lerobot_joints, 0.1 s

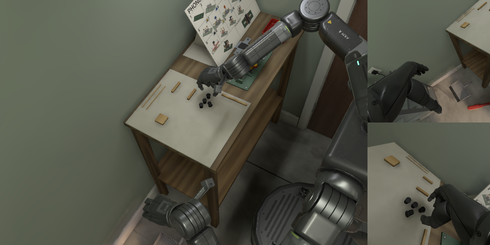R joints 109 26 -115 95 57 -57 82, 597 -84 872, 6 0 -100, 100 3 6, 28, tips 15 17 124, 15 76 125, 6 44 74, -9 40 66, -22 39 60. L joints 16 66 25 122 70 -98 20, 396 429 987, 0 0 -100, -100 0 0, 96, tips 15 12 123, 21 -106 124, 4 -106 125, -13 -107 122, -28 -104 102. Torso joints 226. Base. Camera 114 592 1926, 38 -40 -84, -82 -57 -10
{"right_j1.pos": 108.6, "right_j2.pos": 26.5, "right_j3.pos": -114.6, "right_j4.pos": 94.6, "right_j5.pos": 57.2, "right_j6.pos": -57.3, "right_j7.pos": 81.9, "right_grip.pos": 29, "right_thumb_x.pos": 14.8, "right_thumb_y.pos": 17.4, "right_thumb_z.pos": 124.5, "right_index_x.pos": 14.9, "right_index_y.pos": 76.4, "right_index_z.pos": 125.2, "right_middle_x.pos": 6.3, "right_middle_y.pos": 43.6, "right_middle_z.pos": 74.2, "right_ring_x.pos": -9.5, "right_ring_y.pos": 40.1, "right_ring_z.pos": 66.4, "right_little_x.pos": -21.7, "right_little_y.pos": 39.3, "right_little_z.pos": 59.5, "left_j1.pos": 16.5, "left_j2.pos": 65.9, "left_j3.pos": 25.1, "left_j4.pos": 121.6, "left_j5.pos": 69.9, "left_j6.pos": -98.1, "left_j7.pos": 19.6, "left_grip.pos": 100, "left_thumb_x.pos": 15.0, "left_thumb_y.pos": 12.0, "left_thumb_z.pos": 123.1, "left_index_x.pos": 21.1, "left_index_y.pos": -105.6, "left_index_z.pos": 124.2, "left_middle_x.pos": 4.0, "left_middle_y.pos": -106.2, "left_middle_z.pos": 125.3, "left_ring_x.pos": -12.6, "left_ring_y.pos": -106.9, "left_ring_z.pos": 121.5, "left_little_x.pos": -28.2, "left_little_y.pos": -104.4, "left_little_z.pos": 102.2, "t1.pos": 226.0, "forward.pos": 0.0, "left.pos": 0.0, "turn_left.pos": 0.0}

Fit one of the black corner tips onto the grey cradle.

{"right_j1.pos": 106.5, "right_j2.pos": 26.3, "right_j3.pos": -115.1, "right_j4.pos": 94.3, "right_j5.pos": 54.8, "right_j6.pos": -56.6, "right_j7.pos": 83.3, "right_grip.pos": 20, "right_thumb_x.pos": 14.7, "right_thumb_y.pos": 22.7, "right_thumb_z.pos": 124.4, "right_index_x.pos": 14.9, "right_index_y.pos": 71.1, "right_index_z.pos": 125.2, "right_middle_x.pos": 6.2, "right_middle_y.pos": 43.6, "right_middle_z.pos": 74.3, "right_ring_x.pos": -9.5, "right_ring_y.pos": 40.1, "right_ring_z.pos": 66.0, "right_little_x.pos": -21.5, "right_little_y.pos": 39.3, "right_little_z.pos": 59.6, "left_j1.pos": 16.5, "left_j2.pos": 66.0, "left_j3.pos": 25.0, "left_j4.pos": 121.6, "left_j5.pos": 69.9, "left_j6.pos": -98.1, "left_j7.pos": 19.6, "left_grip.pos": 100, "left_thumb_x.pos": 15.0, "left_thumb_y.pos": 12.0, "left_thumb_z.pos": 123.1, "left_index_x.pos": 21.1, "left_index_y.pos": -105.6, "left_index_z.pos": 124.2, "left_middle_x.pos": 4.0, "left_middle_y.pos": -106.2, "left_middle_z.pos": 125.3, "left_ring_x.pos": -12.6, "left_ring_y.pos": -106.9, "left_ring_z.pos": 121.5, "left_little_x.pos": -28.2, "left_little_y.pos": -104.4, "left_little_z.pos": 102.2, "t1.pos": 226.0, "forward.pos": 0.0, "left.pos": -0.2, "turn_left.pos": 0.0}
